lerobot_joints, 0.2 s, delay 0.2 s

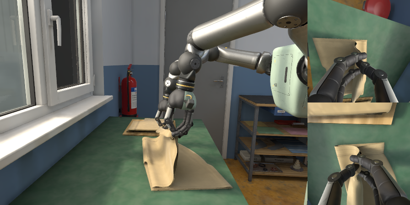R joints 105 18 -119 81 -62 10 -40, 647 -108 894, 17 4 -99, -95 -25 -17, 2, tips 0 -7 145, 23 -11 139, 0 12 148, -23 0 145. L joints 126 47 -123 111 -74 11 -15, 541 289 997, 16 5 -99, 95 26 17, 0, tips 0 2 144, 23 9 139, 0 -15 147, -23 3 143. Torso joints 701. Base. Camera 475 992 1227, 20 -96 -18, -98 -20 1
{"right_j1.pos": 105.2, "right_j2.pos": 18.1, "right_j3.pos": -118.9, "right_j4.pos": 81.0, "right_j5.pos": -61.7, "right_j6.pos": 9.9, "right_j7.pos": -40.4, "right_grip.pos": 1, "right_thumb_x.pos": 0.0, "right_thumb_y.pos": -7.2, "right_thumb_z.pos": 144.6, "right_index_x.pos": 23.0, "right_index_y.pos": -10.9, "right_index_z.pos": 139.0, "right_middle_x.pos": 0.0, "right_middle_y.pos": 12.2, "right_middle_z.pos": 147.5, "right_ring_x.pos": -23.0, "right_ring_y.pos": 0.2, "right_ring_z.pos": 145.3, "left_j1.pos": 126.2, "left_j2.pos": 47.0, "left_j3.pos": -123.2, "left_j4.pos": 110.9, "left_j5.pos": -74.1, "left_j6.pos": 10.6, "left_j7.pos": -15.0, "left_grip.pos": 0, "left_thumb_x.pos": 0.0, "left_thumb_y.pos": 2.0, "left_thumb_z.pos": 143.8, "left_index_x.pos": 23.0, "left_index_y.pos": 9.4, "left_index_z.pos": 139.4, "left_middle_x.pos": 0.0, "left_middle_y.pos": -14.8, "left_middle_z.pos": 146.7, "left_ring_x.pos": -23.0, "left_ring_y.pos": 3.3, "left_ring_z.pos": 143.0, "t1.pos": 701.2, "forward.pos": 0.0, "left.pos": 0.0, "turn_left.pos": 0.0}

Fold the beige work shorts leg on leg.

{"right_j1.pos": 105.2, "right_j2.pos": 18.1, "right_j3.pos": -118.9, "right_j4.pos": 81.1, "right_j5.pos": -61.7, "right_j6.pos": 9.8, "right_j7.pos": -40.4, "right_grip.pos": 0, "right_thumb_x.pos": 0.0, "right_thumb_y.pos": 21.0, "right_thumb_z.pos": 125.9, "right_index_x.pos": 23.0, "right_index_y.pos": -11.3, "right_index_z.pos": 138.7, "right_middle_x.pos": 0.0, "right_middle_y.pos": -8.3, "right_middle_z.pos": 138.7, "right_ring_x.pos": -23.0, "right_ring_y.pos": -13.0, "right_ring_z.pos": 138.2, "left_j1.pos": 126.3, "left_j2.pos": 47.1, "left_j3.pos": -123.2, "left_j4.pos": 111.0, "left_j5.pos": -74.2, "left_j6.pos": 10.6, "left_j7.pos": -15.0, "left_grip.pos": 0, "left_thumb_x.pos": 0.0, "left_thumb_y.pos": -24.7, "left_thumb_z.pos": 124.7, "left_index_x.pos": 23.0, "left_index_y.pos": 10.1, "left_index_z.pos": 139.0, "left_middle_x.pos": 0.0, "left_middle_y.pos": 6.3, "left_middle_z.pos": 138.8, "left_ring_x.pos": -23.0, "left_ring_y.pos": 11.4, "left_ring_z.pos": 138.3, "t1.pos": 701.3, "forward.pos": -0.4, "left.pos": -0.1, "turn_left.pos": 0.0}
